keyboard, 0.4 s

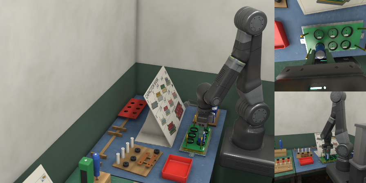R 327 903 1415, 0 100 0, 34 0 94, 33. Base. Camera 1766, 1 43 90, 100 -2 0

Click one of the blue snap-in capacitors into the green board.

> f15 x33
